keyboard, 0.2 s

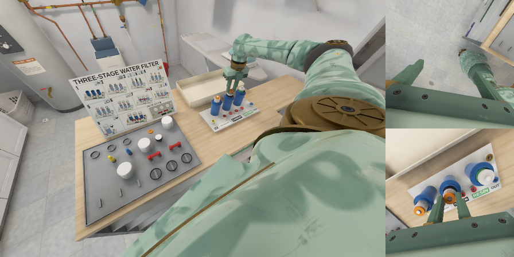R 208 422 595, 0 100 0, 97 0 25, 26. L -527 241 -196, 0 100 0, 73 0 69, 110. Base. Head -43 52. Camera 575, 0 79 61, 100 0 0

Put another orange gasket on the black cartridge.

R> f9 x1
